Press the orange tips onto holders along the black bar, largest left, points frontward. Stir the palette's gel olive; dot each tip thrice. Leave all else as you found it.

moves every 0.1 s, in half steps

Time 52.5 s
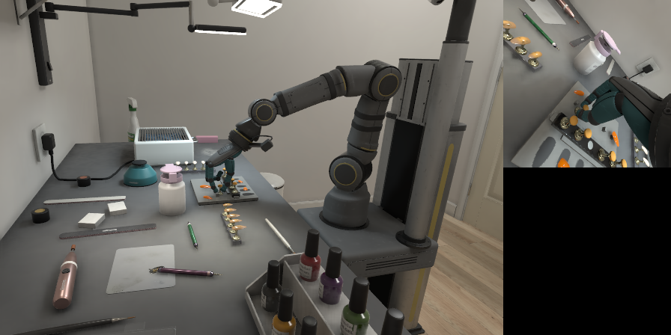C518 R482577447500600500404500472000t513530604i513549605m505537562e580509473

hold
Rt500501500i500498500
Rm500500499
Rt500499500i500499500m500499500
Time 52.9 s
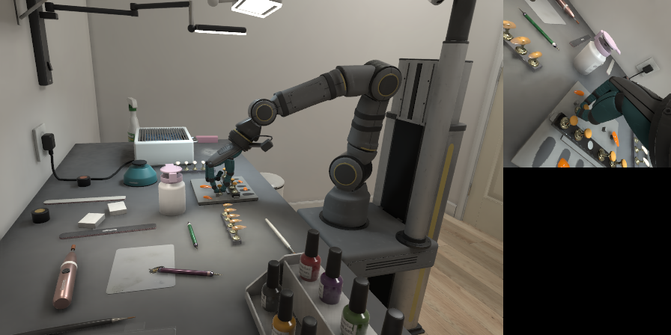C518 R482577447500600500404500472000t513531604i513547605m505537562e580509473

Rt500502499i500498499m500500499
Rm500500499
Rm500500498
Rt500502500
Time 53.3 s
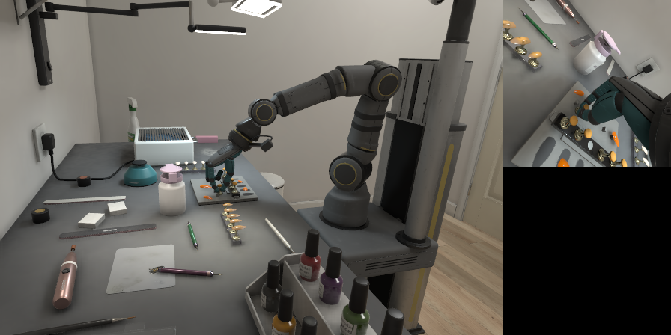C518 R482577447500600500404500472000t513532604i514546605m505537561e580509473

Rt500501500
Rm500500499
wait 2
R500496502
R500488502
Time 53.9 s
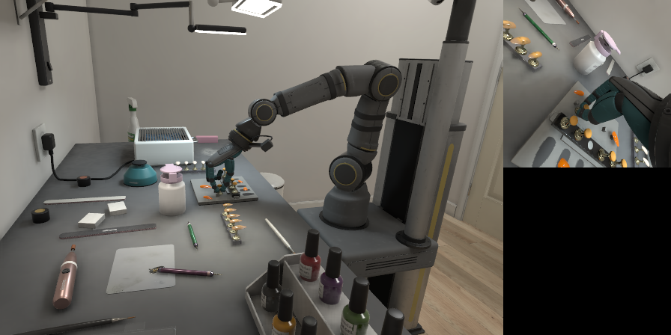C518 R482577447500600500404500472000t513531604i514546605m505537559e580509473

R500464504
R503446512500502500500
R518444545498502504500
R533460573499500506500
